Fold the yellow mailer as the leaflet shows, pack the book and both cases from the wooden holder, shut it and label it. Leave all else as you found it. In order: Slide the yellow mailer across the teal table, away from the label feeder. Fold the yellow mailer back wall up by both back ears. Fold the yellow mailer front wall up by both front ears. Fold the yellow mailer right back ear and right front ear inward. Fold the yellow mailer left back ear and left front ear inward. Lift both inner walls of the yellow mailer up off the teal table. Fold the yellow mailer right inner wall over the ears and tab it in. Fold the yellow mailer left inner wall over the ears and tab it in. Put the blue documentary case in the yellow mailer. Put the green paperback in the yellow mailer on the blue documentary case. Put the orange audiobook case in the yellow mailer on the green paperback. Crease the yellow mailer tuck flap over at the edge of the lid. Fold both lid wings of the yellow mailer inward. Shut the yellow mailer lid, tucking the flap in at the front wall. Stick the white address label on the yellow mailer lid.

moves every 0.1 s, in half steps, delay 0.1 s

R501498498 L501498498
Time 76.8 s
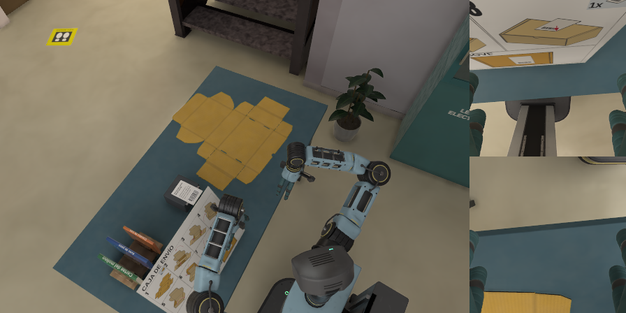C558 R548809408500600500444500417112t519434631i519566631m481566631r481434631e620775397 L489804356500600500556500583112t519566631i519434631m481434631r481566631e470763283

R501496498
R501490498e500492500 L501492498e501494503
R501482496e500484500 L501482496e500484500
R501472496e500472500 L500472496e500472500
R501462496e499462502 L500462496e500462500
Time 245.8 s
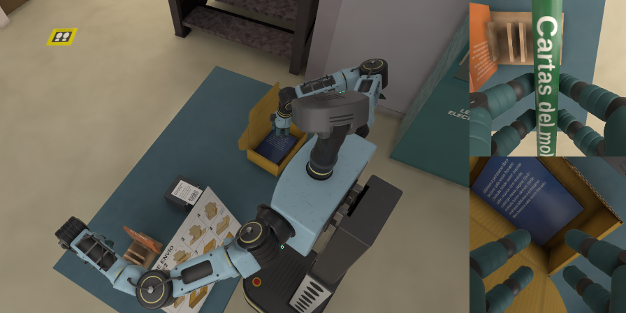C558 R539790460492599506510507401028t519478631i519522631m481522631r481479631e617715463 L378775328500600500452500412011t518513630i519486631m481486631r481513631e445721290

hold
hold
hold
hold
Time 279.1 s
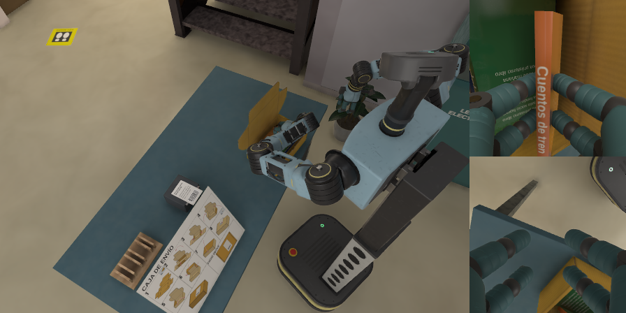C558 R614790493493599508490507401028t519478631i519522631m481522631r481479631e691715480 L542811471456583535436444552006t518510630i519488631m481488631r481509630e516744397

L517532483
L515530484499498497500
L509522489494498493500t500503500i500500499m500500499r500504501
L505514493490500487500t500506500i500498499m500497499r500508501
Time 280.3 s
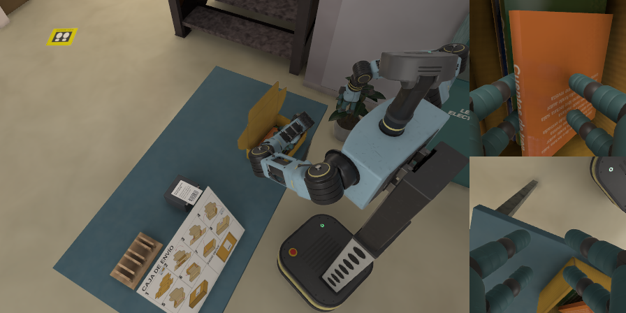C558 R614790493493599508490507401028t519478631i519522631m481522631r481479631e691715480 L545820468472593523427464558038t518526631i519473631m481472631r481527631e518747396

L498508499491500490500
L498508499491500490500t500505500i500495500m500495500r500505500
L496508499493500491500i500495500m500497500
L496508500495500491500t500505500i500493500m500496500r500505500
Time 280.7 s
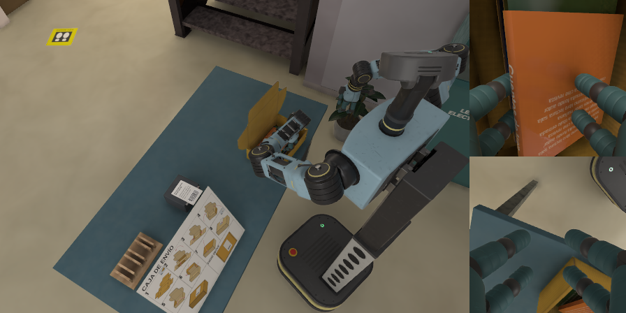C558 R614790493493599508490507401028t519478631i519522631m481522631r481479631e691715480 L545822469477596518425471560048t518532631i519468631m481467631r481532631e518747397

L496508500495500491500
L496508500t500505500i500496500m500495500r500505500
L496508500496500494500m500496500r500504500
L496508500496500494500t500505500i500496500m500494500r500506500
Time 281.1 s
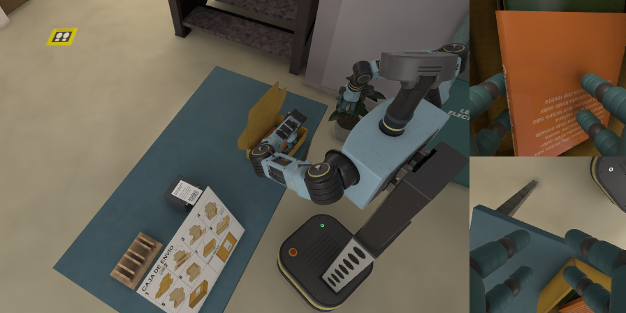C558 R614790493493599508490507401028t519478631i519522631m481522631r481479631e691715480 L544823469481597515424475560058t518537631i519462631m481463631r481536631e519747397

L496508500
L496508500497500497500t500505500i500495500m500495500r500506500
L496508500497500497500m500497500r500504500
L496508500496500494500t500505500i500494500m500496500r500505500
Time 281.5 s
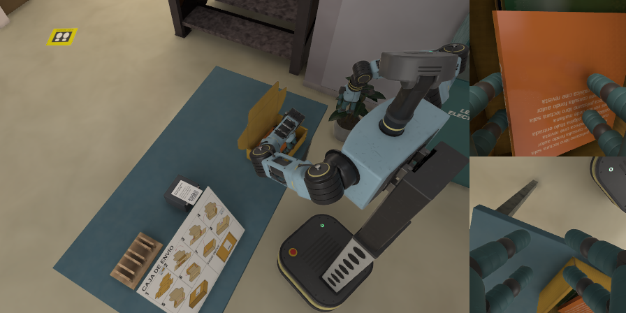C558 R614790493493599508490507401028t519478631i519522631m481522631r481479631e691715480 L544825469483598513423479561068t518542631i519458631m481458631r481542631e519748397

L496508500496500494500i500497500m500496500
L495506502496500494500t500505500i500495500m500495500r500505500
L495506502496500494500
L495506502496500494500
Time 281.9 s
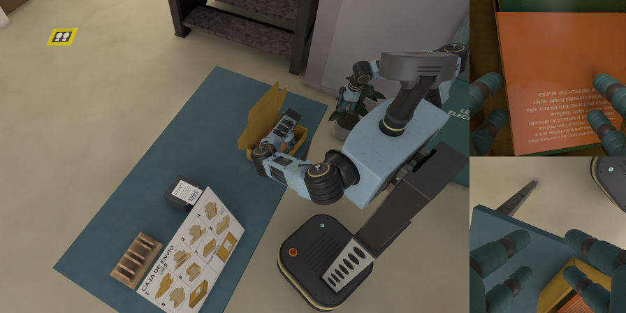C558 R614790493493599508490507401028t519478631i519522631m481522631r481479631e691715480 L543826470486598511423483561078t518547631i519453631m481453631r481546631e520748398

L498504499i500499500
L502502494
L505498493
L506498491
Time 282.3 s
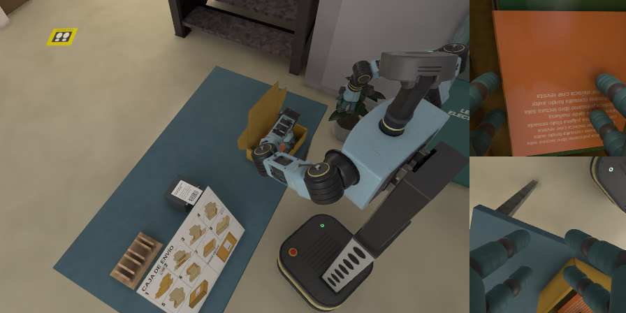C558 R614790493493599508490507401028t519478631i519522631m481522631r481479631e691715480 L543827470488599509422485561079t518548631i519452631m481452631r481547631e521748398

hold
hold
hold
R483492506500492506500 L501484496
R462486513500484511500 L501468496t500493500i500507500m500506500r500494500e488482504
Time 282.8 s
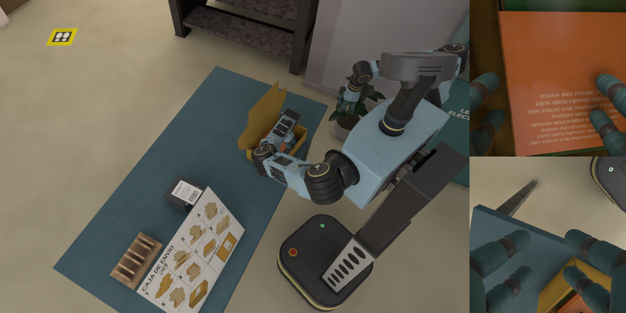C558 R614790493493599508490507401028t519478631i519522631m481522631r481479631e691715480 L544827470488599509422485561079t518548631i519452631m481452631r481547631e520748398

R438476525501472520500 L499440497t500487500i500513500m500512500r500488500
R422472533501466524500 L499416497t500487500i500513500m500512500r500488500
R411468540500462528500 L494390493503502499500t500488500i500512500m500512500r500488500
R408466541499460530500 L491372490505506498500t500488500i500512500m500512500r500488500
